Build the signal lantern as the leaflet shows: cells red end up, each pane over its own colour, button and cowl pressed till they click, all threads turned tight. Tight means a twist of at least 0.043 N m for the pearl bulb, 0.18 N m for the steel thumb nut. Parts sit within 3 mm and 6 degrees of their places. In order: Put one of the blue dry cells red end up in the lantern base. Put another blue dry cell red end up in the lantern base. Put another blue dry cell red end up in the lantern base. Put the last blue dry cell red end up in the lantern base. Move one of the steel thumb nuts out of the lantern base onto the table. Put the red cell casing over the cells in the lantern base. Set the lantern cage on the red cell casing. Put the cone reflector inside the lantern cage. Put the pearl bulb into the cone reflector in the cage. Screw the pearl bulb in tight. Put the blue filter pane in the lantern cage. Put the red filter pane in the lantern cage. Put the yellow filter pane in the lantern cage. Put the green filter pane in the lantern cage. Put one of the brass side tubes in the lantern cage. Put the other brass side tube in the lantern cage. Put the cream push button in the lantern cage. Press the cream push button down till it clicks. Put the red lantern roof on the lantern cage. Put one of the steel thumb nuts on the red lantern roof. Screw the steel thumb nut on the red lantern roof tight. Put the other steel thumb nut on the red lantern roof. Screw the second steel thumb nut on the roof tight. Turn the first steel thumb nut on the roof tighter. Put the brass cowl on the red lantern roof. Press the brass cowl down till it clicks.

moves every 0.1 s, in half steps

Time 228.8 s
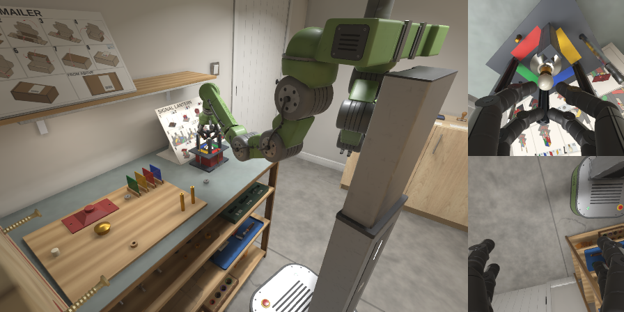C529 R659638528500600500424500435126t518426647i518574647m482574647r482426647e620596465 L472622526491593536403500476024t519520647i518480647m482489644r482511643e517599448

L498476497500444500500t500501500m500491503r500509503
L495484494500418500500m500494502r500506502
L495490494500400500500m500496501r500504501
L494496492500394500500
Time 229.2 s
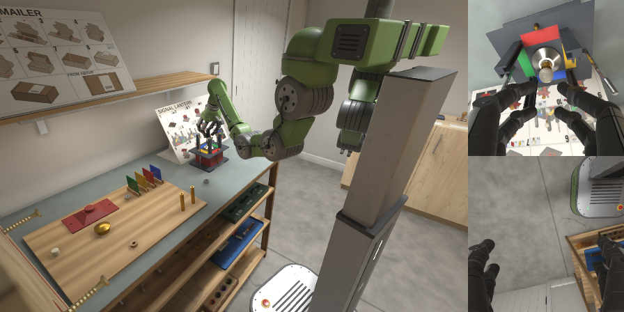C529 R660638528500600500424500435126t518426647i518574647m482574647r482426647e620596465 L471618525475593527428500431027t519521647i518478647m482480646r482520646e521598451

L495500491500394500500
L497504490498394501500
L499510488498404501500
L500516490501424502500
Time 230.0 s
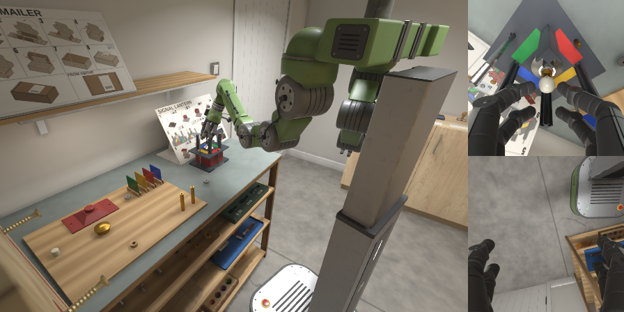C529 R660638528500600500424500435126t518426647i518574647m482574647r482426647e620596465 L470624522463593493518500402027t519521647i518479647m482479646r482521647e523593460

L500502497
hold
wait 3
L499498496
hold
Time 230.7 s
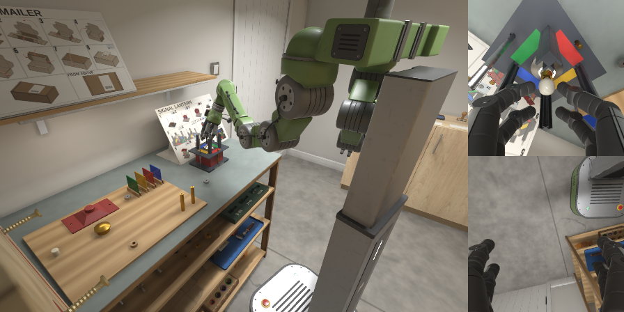C529 R660638528500600500424500435126t518426647i518574647m482574647r482426647e620596465 L470624522463593493518500402027t519521647i518479647m482479646r482521647e523593460

hold
hold
Lt500494500i500506500m500505500r500494500
L500498497502502499500t500489500i500511500m500511500r500489500
Lt500497499i500505499m500504499r500495499
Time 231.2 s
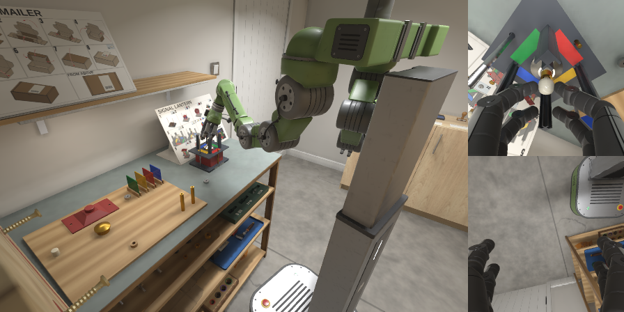C529 R660638528500600500424500435126t518426647i518574647m482574647r482426647e620596465 L470624522463593494517500401018t519516648i518483647m482485647r482515647e523593460

Lt500493497i500511496m500511496r500490496
L499498498t500487493i500519490m500516492r500485492
L499498498500502500500t500485493i500523489m500518491r500482491
L500496497500506500500t500484493i500523489m500514493r500486493
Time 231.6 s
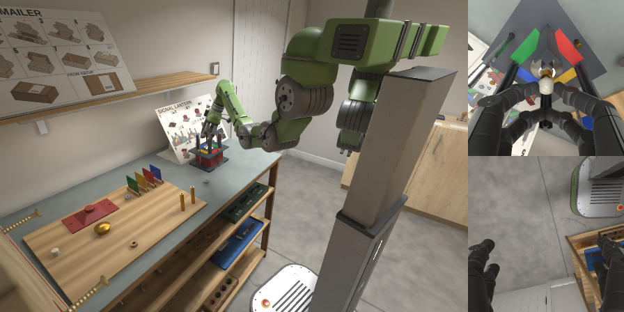C529 R660638528500600500424500435126t518426647i518574647m482574647r482426647e620596465 L470624522463593494516500401015t519515646i518484646m482494642r482506642e522593460

L502496499500510500500i500522491m500511495r500488495
L500496500500522500500i500522490
L501496502500540500500
L502498503500568500500
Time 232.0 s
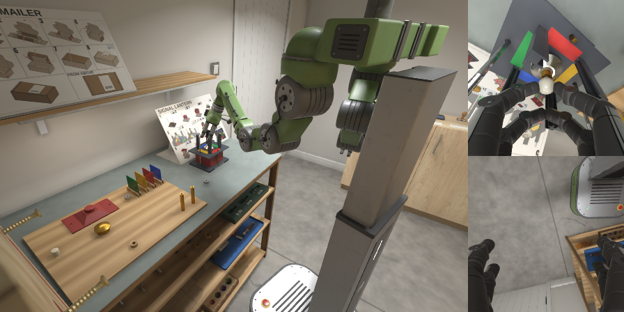C529 R660638528500600500424500435126t518426647i518574647m482574647r482426647e620596465 L470624523463593502495500400015t519515646i518485646m482494642r482505642e523595458

L502498506502594499500
L505498506502606499500
L506498505500608500500
L506498505500610500500
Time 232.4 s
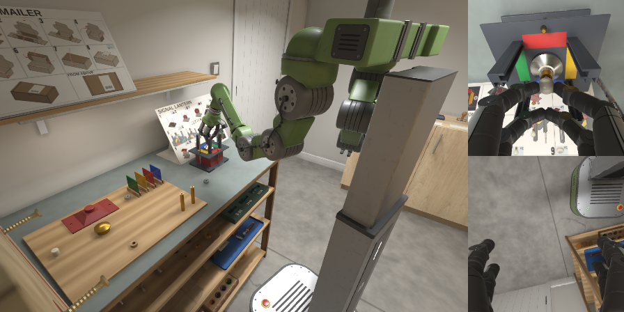C529 R660638528500600500424500435126t518426647i518574647m482574647r482426647e620596465 L471624525474593526428500430015t519515646i518485646m482494642r482505642e522600450

L508498504500606500500
L508496501503588500500
L507500500503566500500
L504500499501536502500
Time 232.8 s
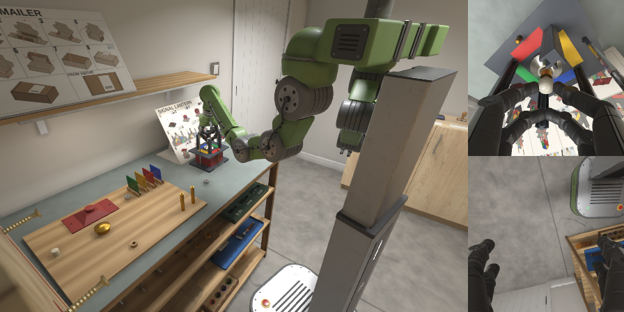C529 R659638528500600500424500435126t518426647i518574647m482574647r482426647e620596465 L472624526493593537402501479015t519515646i518484646m482494642r482505642e518600447

hold
L502498499500502500500
hold
hold
Lt499489496i500518493m500509496r500492496
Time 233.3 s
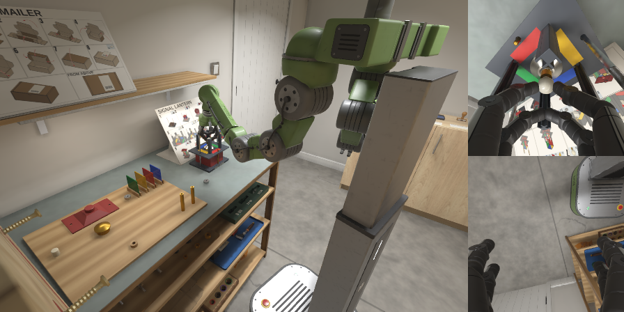C529 R659638528500600500424500435126t518426647i518574647m482574647r482426647e620596465 L473624526494593537402501481016t519515646i518484647m482494643r482505643e517600447

Lt500496499i500506498m500503499r500497499
Lt500501500i500499500m500499500r500501500
Lt500501500i500499500m500499500r500501500
Lt500502500i500498500m500498500r500502500
L500498497500498500500t500502500i500498500m500498500r500502500
L500488497500496500500t500504500i500496500m500497500r500503500
L500480497500490500500m500496500r500504500
